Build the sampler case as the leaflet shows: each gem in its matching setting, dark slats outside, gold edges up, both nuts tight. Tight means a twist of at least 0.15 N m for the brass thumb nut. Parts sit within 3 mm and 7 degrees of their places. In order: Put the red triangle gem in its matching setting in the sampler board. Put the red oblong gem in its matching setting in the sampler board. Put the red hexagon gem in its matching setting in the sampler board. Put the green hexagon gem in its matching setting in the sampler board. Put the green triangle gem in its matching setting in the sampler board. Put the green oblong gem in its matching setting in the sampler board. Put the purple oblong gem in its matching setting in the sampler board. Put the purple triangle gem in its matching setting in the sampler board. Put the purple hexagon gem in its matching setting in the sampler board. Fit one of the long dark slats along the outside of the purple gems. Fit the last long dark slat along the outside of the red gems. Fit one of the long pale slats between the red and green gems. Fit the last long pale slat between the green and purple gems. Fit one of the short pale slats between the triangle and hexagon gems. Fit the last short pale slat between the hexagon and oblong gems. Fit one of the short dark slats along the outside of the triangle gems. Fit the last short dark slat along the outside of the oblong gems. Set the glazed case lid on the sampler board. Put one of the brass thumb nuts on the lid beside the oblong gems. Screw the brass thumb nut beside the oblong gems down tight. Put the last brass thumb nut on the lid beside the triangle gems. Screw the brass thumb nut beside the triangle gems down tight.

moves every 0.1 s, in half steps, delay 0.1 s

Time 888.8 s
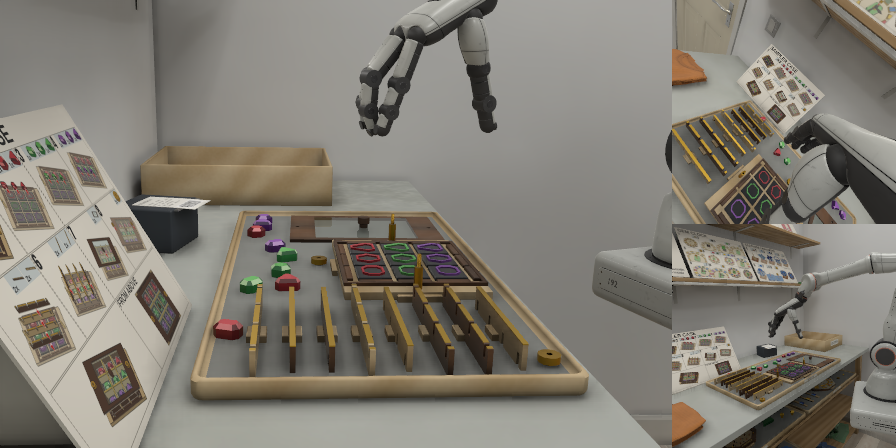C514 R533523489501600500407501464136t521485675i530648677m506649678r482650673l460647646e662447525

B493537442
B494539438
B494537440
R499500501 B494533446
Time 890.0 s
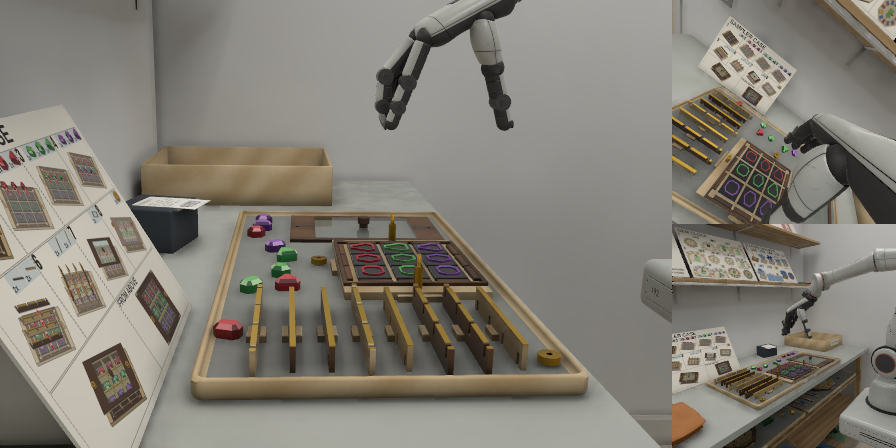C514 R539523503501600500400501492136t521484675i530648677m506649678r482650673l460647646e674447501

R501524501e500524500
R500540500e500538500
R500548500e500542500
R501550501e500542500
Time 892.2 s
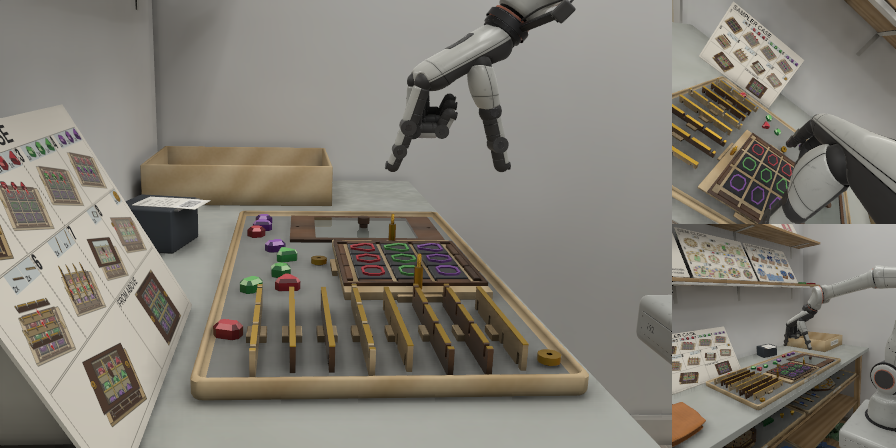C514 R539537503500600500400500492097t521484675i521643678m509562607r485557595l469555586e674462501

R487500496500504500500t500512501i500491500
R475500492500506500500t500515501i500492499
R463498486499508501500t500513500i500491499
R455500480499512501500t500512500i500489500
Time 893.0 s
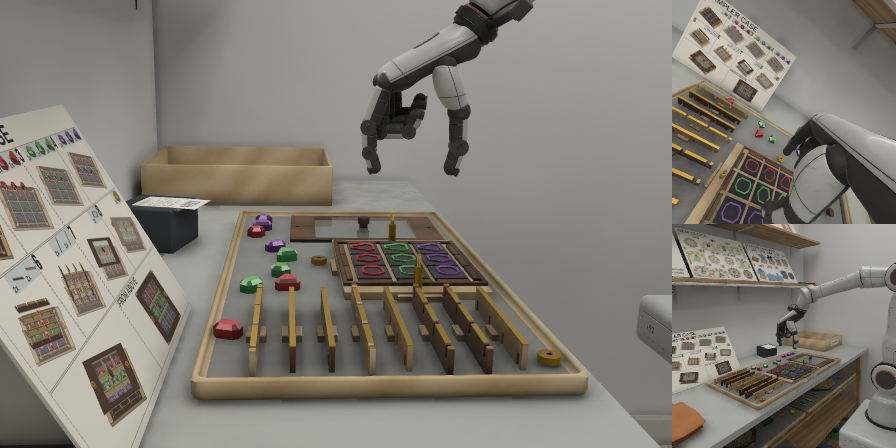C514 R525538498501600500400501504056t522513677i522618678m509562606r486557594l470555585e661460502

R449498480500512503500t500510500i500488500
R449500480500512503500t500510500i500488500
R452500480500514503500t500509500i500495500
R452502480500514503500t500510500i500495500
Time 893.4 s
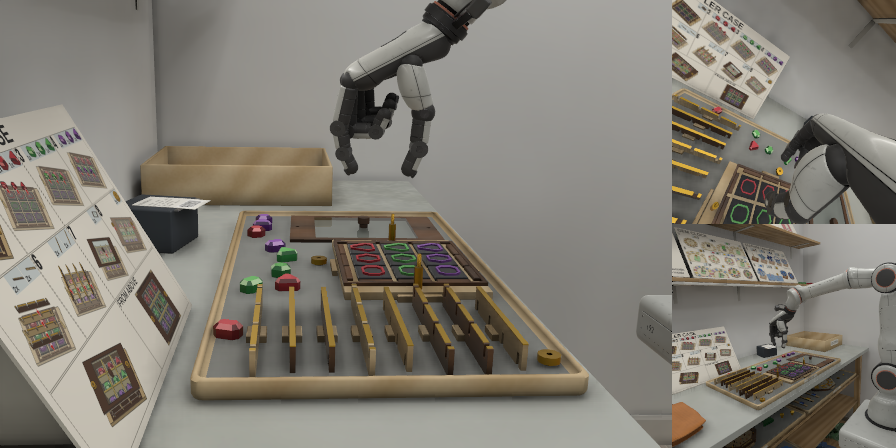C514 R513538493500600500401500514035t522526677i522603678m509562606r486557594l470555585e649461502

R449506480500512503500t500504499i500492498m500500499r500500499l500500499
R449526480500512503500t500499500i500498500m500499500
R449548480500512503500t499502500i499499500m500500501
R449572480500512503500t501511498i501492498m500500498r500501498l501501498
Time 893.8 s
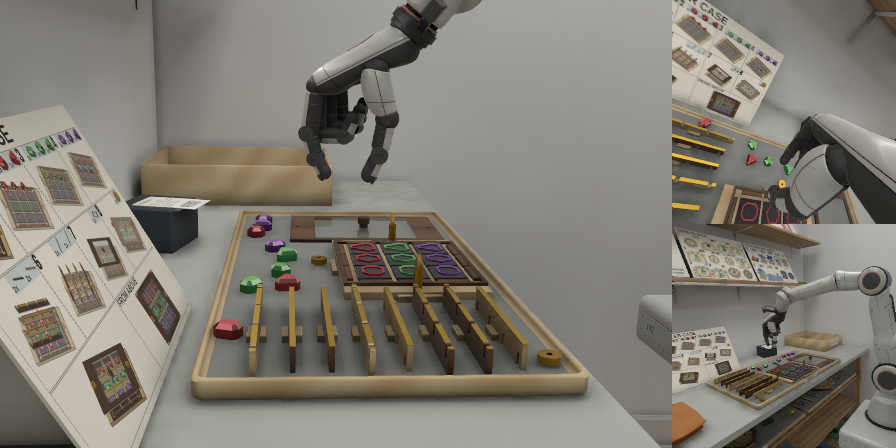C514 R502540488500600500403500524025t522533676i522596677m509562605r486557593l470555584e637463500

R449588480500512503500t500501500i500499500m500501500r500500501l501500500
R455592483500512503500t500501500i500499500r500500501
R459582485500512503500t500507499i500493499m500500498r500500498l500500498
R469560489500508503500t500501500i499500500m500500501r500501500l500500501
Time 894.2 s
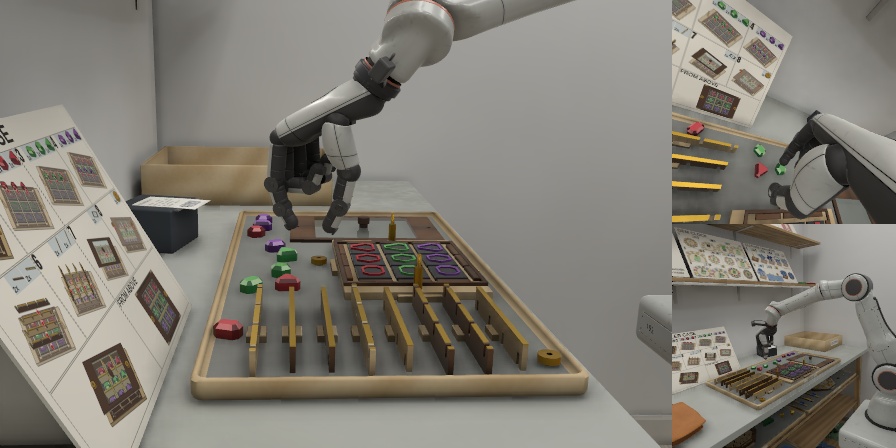C514 R490558484500600500406500533021t522536676i522595678m509562605r486557593l470555584e622468496

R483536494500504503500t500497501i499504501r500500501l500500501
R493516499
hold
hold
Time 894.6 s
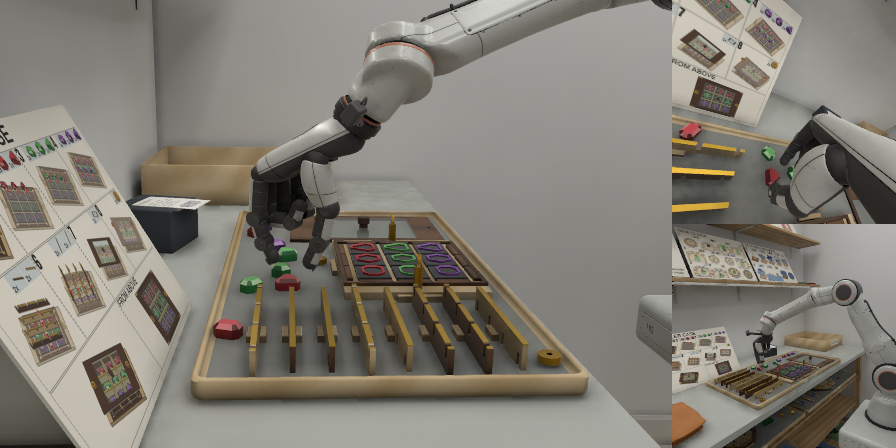C514 R485568482499600500407499537021t522537676i522596678m509562606r486557594l469555585e615471494

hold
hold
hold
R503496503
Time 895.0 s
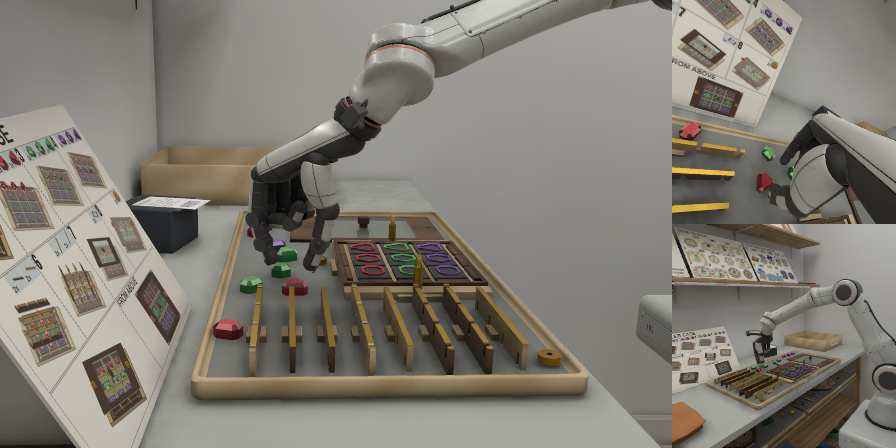C514 R485568482499600501407499537022t522536677i521596678m509562606r486557594l469555585e615471494

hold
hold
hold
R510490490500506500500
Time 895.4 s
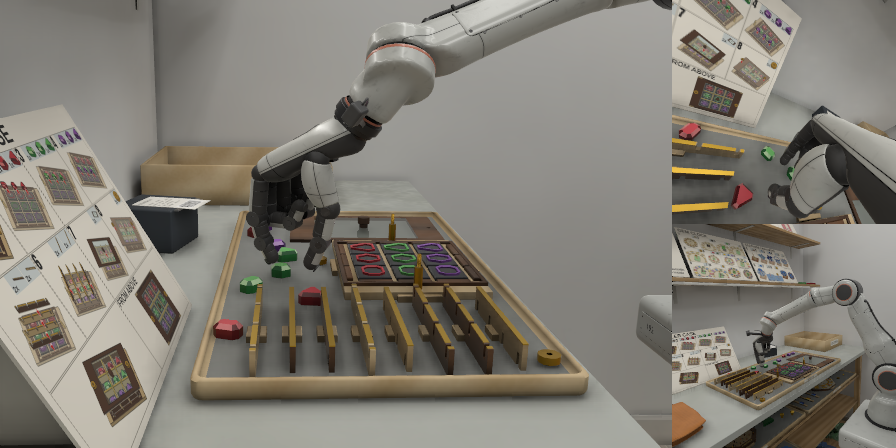C514 R485568482499600501407498537022t522536677i521596678m509562606r486557594l469555585e615471494

R520480475500510500500
R532478453500516500500
R541484442500520500500
R537498449500518500500
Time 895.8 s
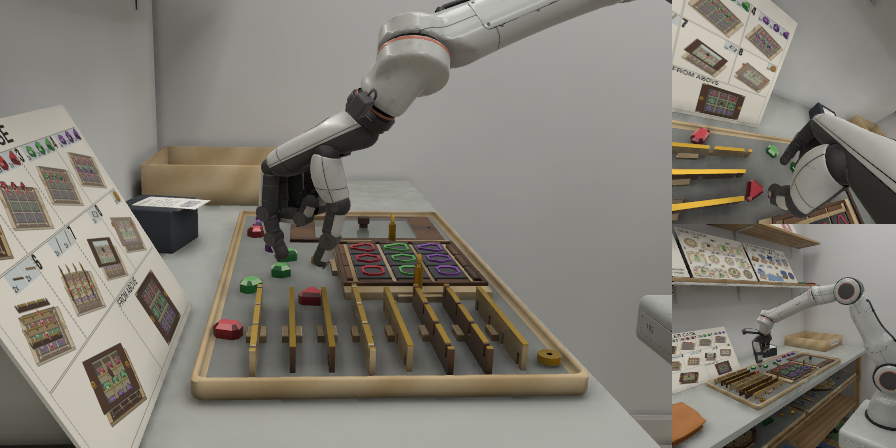C514 R490565475498600500411498545022t522536677i521596678m509562606r486557594l469555585e618470492

R524512467501512499500
R514520483
R506516494
hold
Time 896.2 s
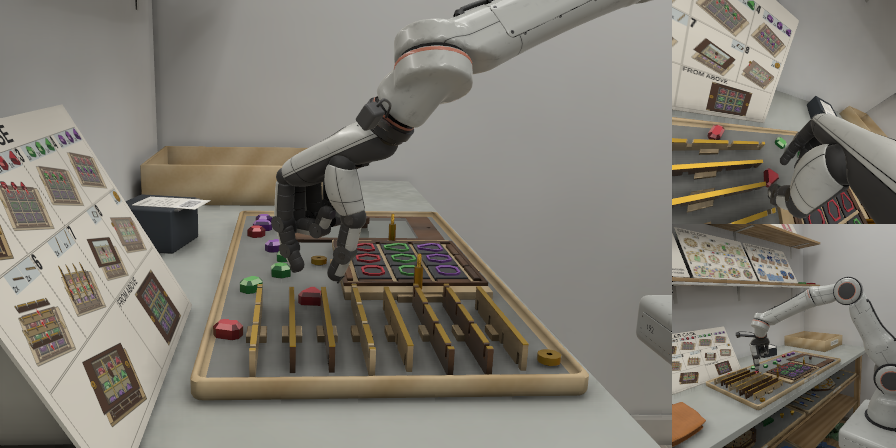C514 R494567469498600501415498552022t522536677i521596678m509562606r486557594l469555585e619470489

R503500503
hold
hold
R500508500500502500500
R500518500
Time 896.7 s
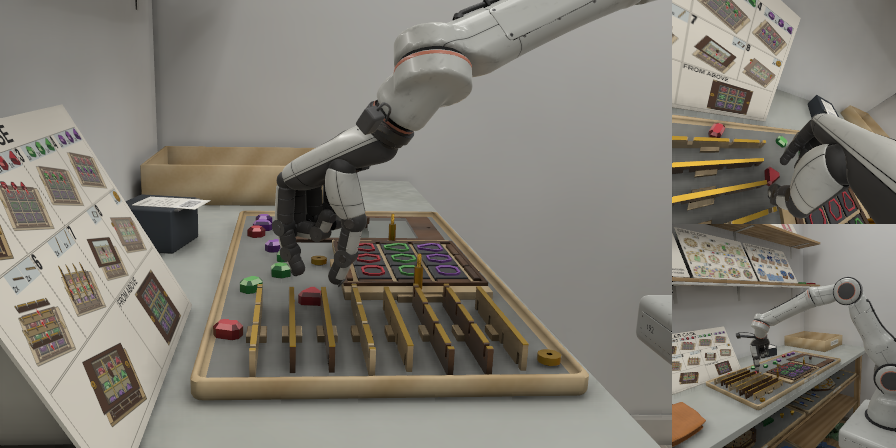C514 R495568469499600501414498552022t522536677i521596678m509562606r486557594l469555585e619470488

R501518499
R501512501
R501516501
R501522501
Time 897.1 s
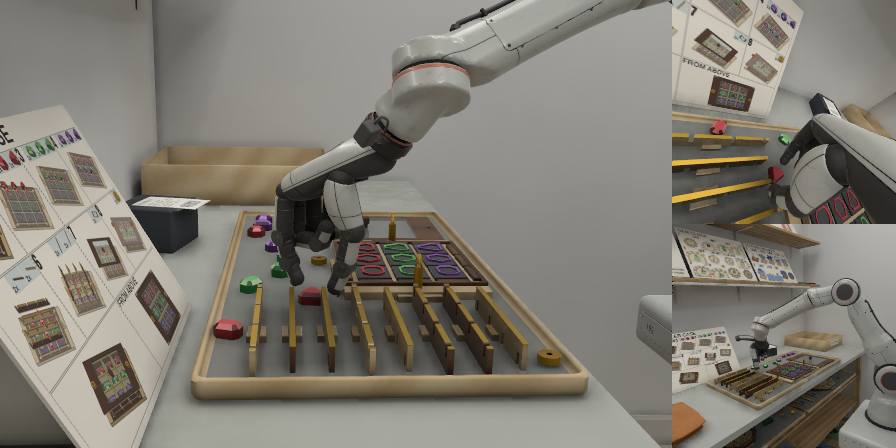C514 R494572468499600501415498553022t522536677i521596678m509562606r486557594l469555585e617471488

R501518501
R501510501
hold
hold
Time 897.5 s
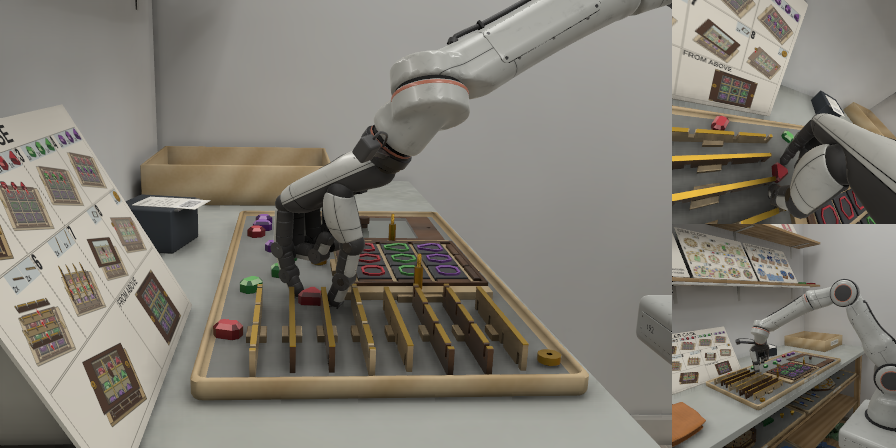C514 R494575468499600501415498553022t521536677i521596678m509562606r486557594l469555585e616472487

Rt500506500i500495500
hold
Ri500495500
Rt500507500i500494500
hold
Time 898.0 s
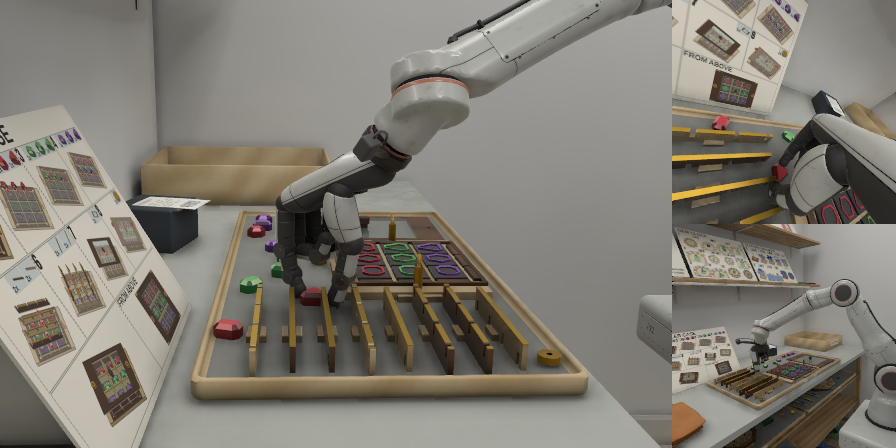C514 R494575468499600501415499552018t521537677i522592678m509562606r486557594l469555585e616472487

Rt500508499i500494500
Rt501510499i501494500
Rt501507498i501497499m500500499
Rt501510498i501495498m500500496r500501497l501501497
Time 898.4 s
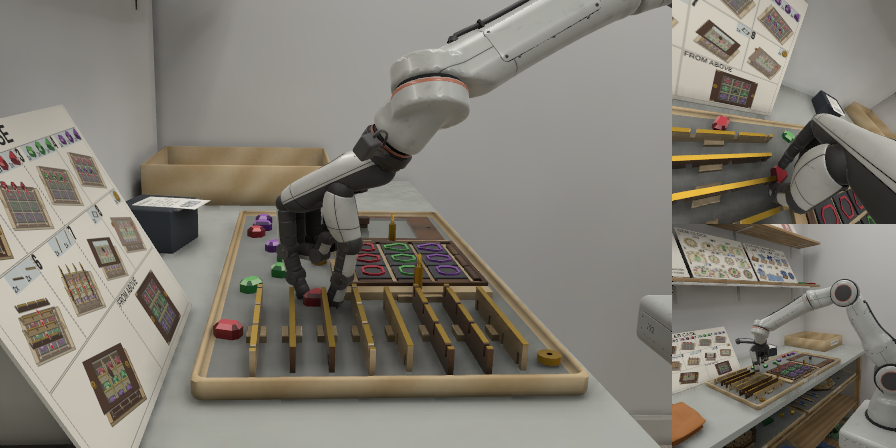C514 R494575468499600501415499553015t521539678i522587679m509562606r486557594l469555585e616472487

Rm500499495r500500496l501501496
R501502504t501511498i501494499m500500495r500500496
R501500504m500500495r500500496l500501496
R500492503
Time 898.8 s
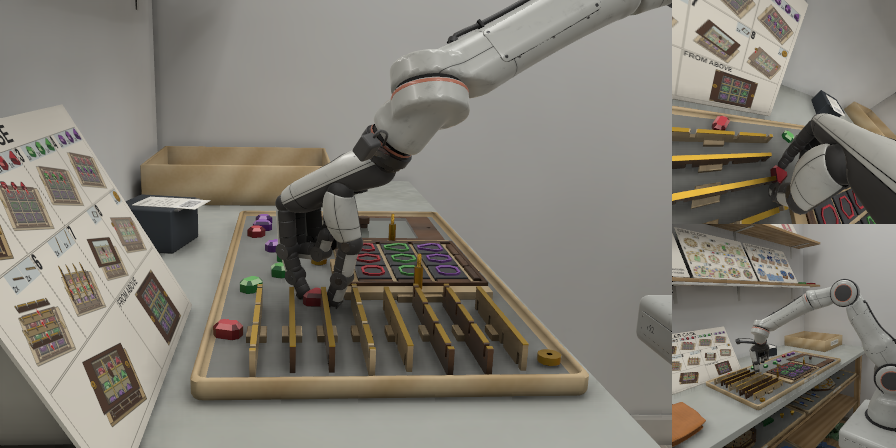C514 R494575468499600501415499553014t521539678i522586678m509562601r486557590l470556581e616472487

R500478503i500494498m500500496r500501496l500501497
R503460503
R504446507
R509454523500504500500m500500498r500502498l501500499
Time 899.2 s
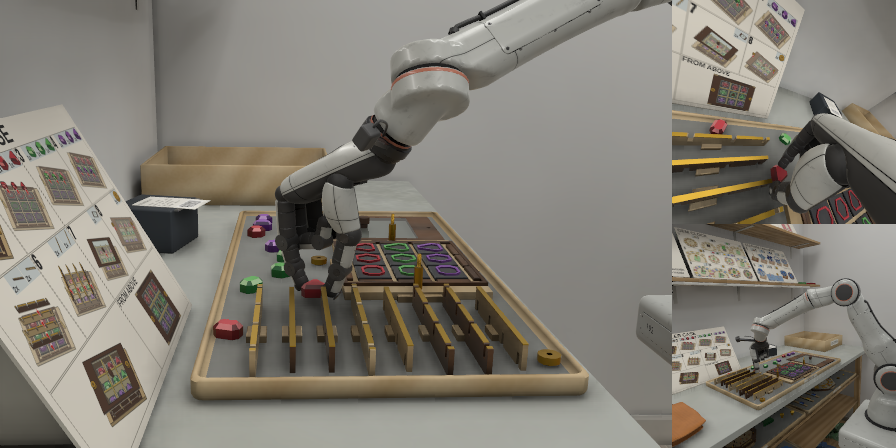C514 R494571468499600501415498553013t521541677i522587679m509562596r486558585l469558577e618471488

R516472547500510500500
R526490573500516500500
R531496596500522500500
R537498610500524500500
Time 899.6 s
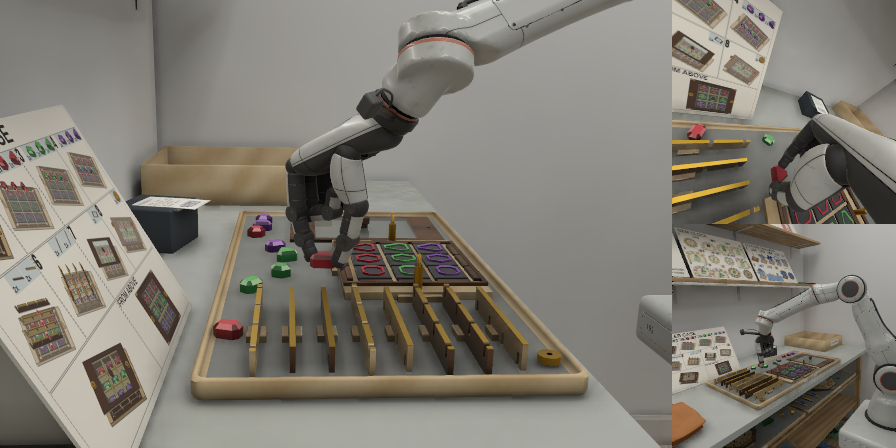C514 R497564478498600501419498558013t521541677i522588679m509562594r486559584l470558576e623468491

R540498616500526500500
R538498614501526499500
R537500613501526499500
R534504605501524499500
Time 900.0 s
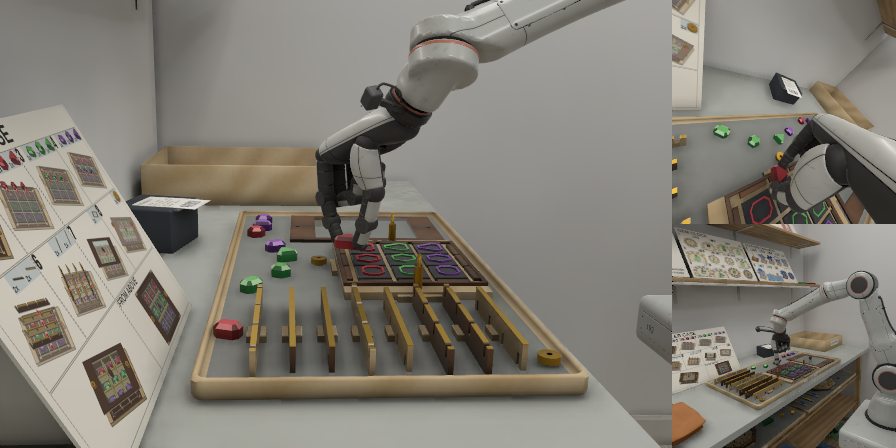C514 R505564502498600500431498573013t521541677i522588679m509562594r486560584l470558576e629465498

R528512585501518499500
R518516555503512500500
R511516528503508500500
R504512510
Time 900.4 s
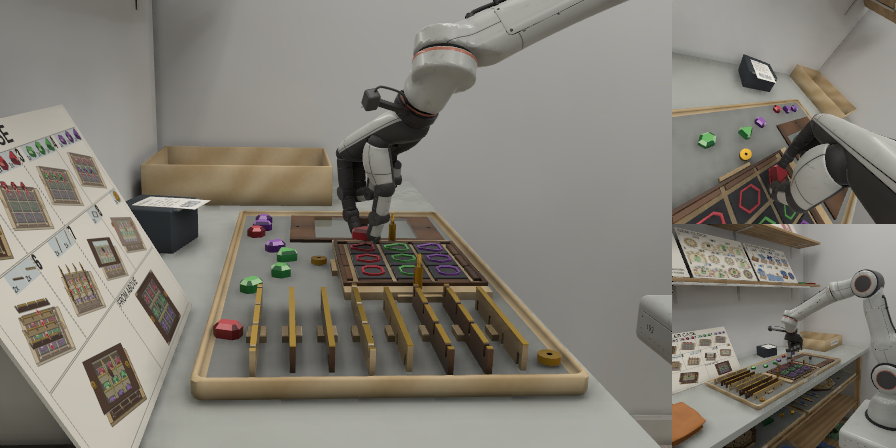C514 R511567521498600500442499581013t521541677i522588679m509562594r486560584l470558576e632464501

hold
hold
hold
hold
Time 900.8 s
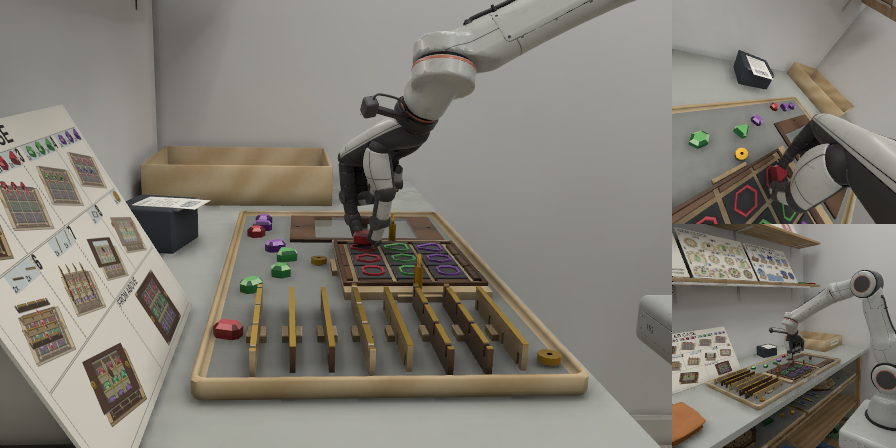C514 R512568522499600501443498582013t521541677i522588679m509562594r486560584l470558576e631464501

hold
hold
R503500500
Rt499508498i501492498
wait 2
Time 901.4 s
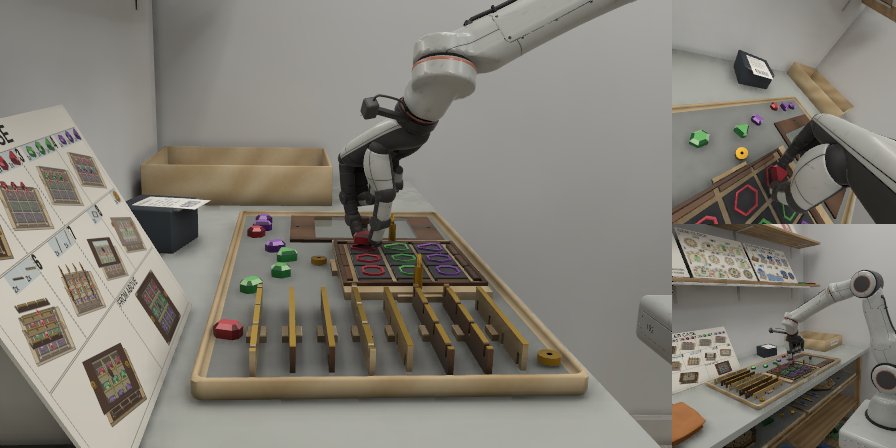C514 R512569522499600501443498582013t521541677i522588679m509562594r486560584l470558576e631464501

R501500499501502501500
R500502497503506503500
R500504497503504503500
R501504499
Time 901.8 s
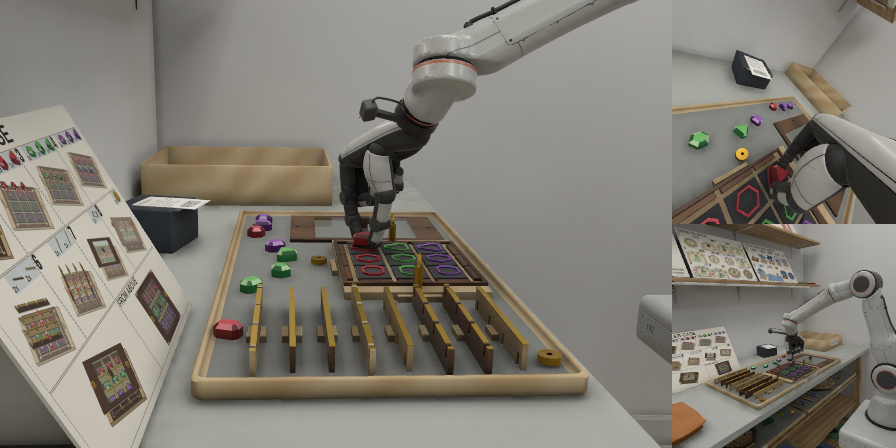C514 R511569521497600503445496584013t520541677i522588679m509562594r486560584l470558576e630464501

R503506500
R501506501
R501506501t501508499
R501504501
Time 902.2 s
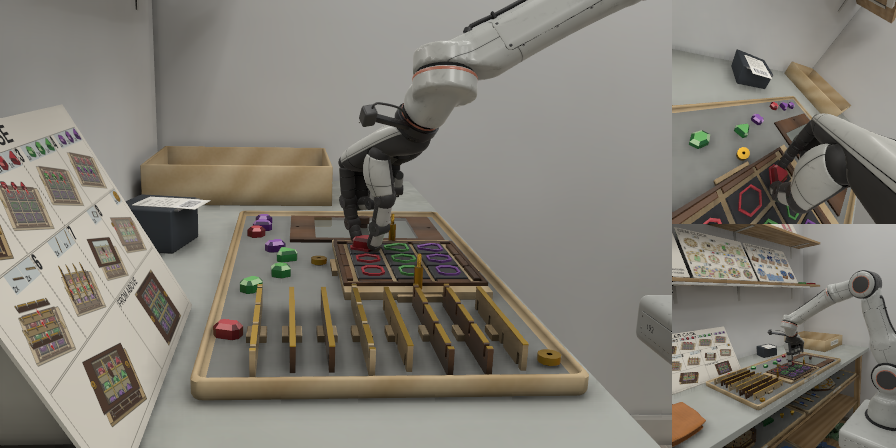C514 R511571521497600503445496584013t520541677i522588679m509562594r486560584l470558576e630465501

hold
hold
Rt502506499i501494499
Rt500502500i500498500
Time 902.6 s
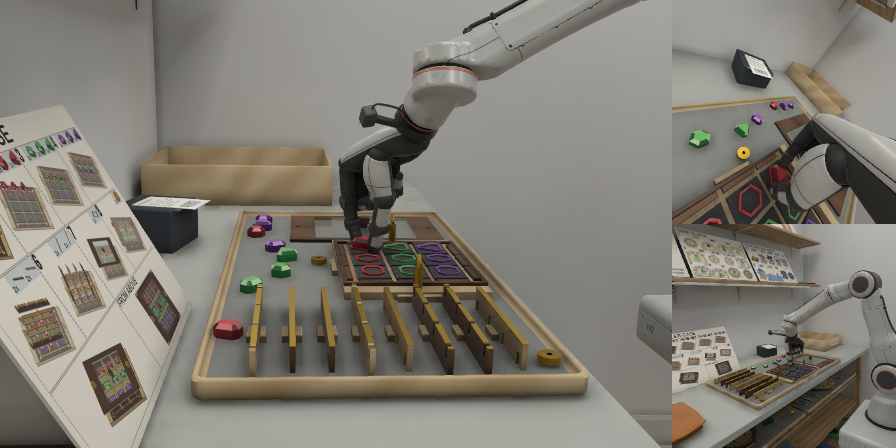C514 R511571521497600503445496584013t520541678i522588679m509562594r486560584l470558576e630465501

Rt500499500i500501500
Rt500498500
Rt500498500i500502500
Rt500497500i499502500
Rt500494500i499506499m500500502r500499502l500500501
